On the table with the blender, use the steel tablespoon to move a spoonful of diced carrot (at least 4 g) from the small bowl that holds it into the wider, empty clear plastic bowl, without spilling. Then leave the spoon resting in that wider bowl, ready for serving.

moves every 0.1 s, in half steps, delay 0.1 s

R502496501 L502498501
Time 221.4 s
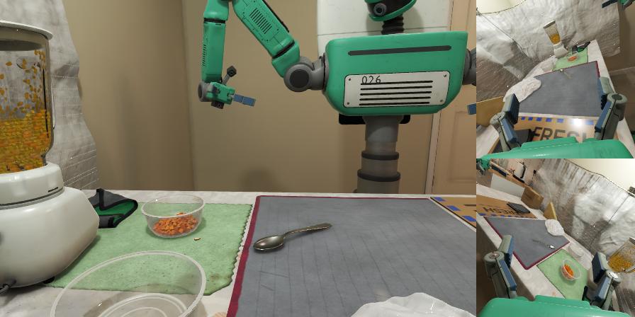C511 R496499467540507408414467460116e494415499 L632508402404513477480522595116e731431427

B501497499
B503490497
B505480495
B508469493
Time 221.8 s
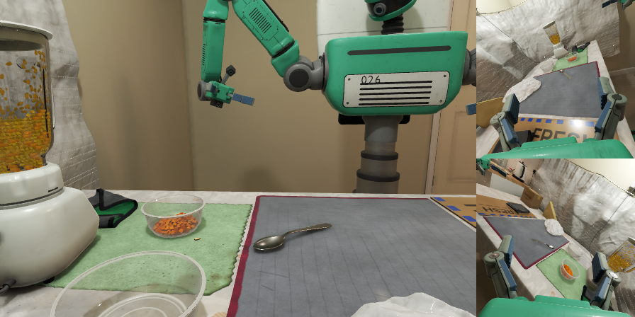C511 R495499468539507408414467461116e493415500 L630508401403512477481522596116e729431426

B510459490
B513451488
B514444486
B516439484
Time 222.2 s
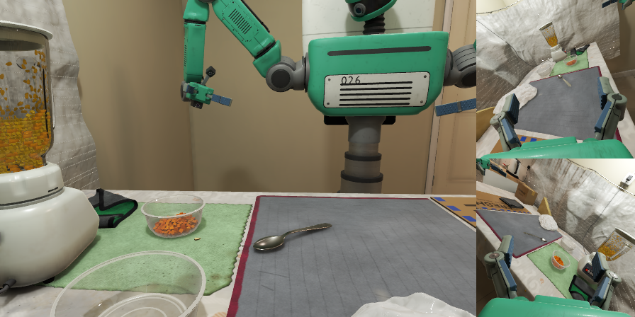C511 R475499470536507407413467463116e476416502 L608508400403513480483522596116e710431422

B517435483
B518432482
R502498501 B517431482
B517431482
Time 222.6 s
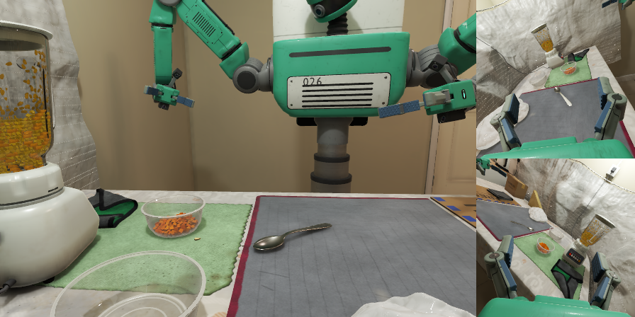C511 R445499475532507405411468468116e449415507 L574508398402513485488522597116e679431416

B517433483
L503496502 B517436484
B515441485
B513448487
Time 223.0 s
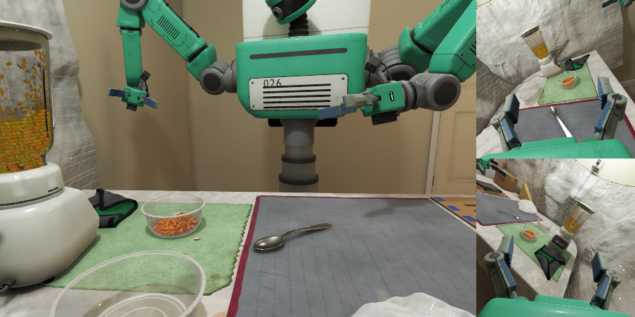C511 R415500482527507404410468472116e421415513 L541508399401513490493522597116e647431412

B511456489
B509466491
B507475493
B504486496
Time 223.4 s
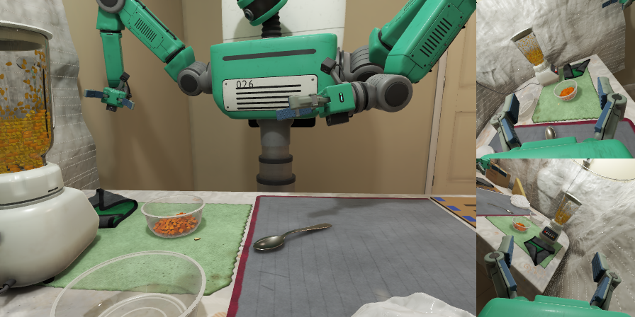C511 R396500487524507403409468475116e402415518 L520508401401513493496522597116e625431410

hold
hold
hold
hold
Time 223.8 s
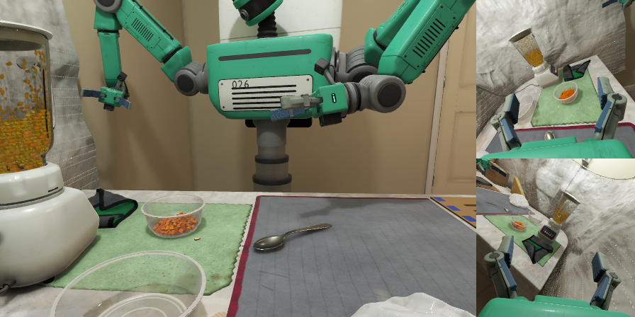C511 R395499488524507403409467475116e399414519 L518508400401513493496522597116e621431409

hold
hold
hold
hold
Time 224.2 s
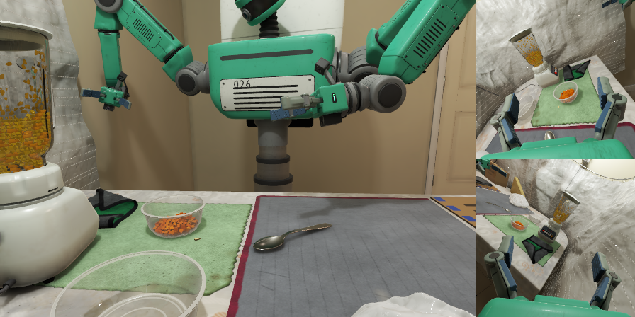C511 R395499488524507403409468475116e398415520 L518508401401513493496522597116e620431409

hold
hold
R502498487501498498500 L496494503501500494500
R501498471501498494500 L488492505502500487500
R499502448501496489500 L480488508504500478500
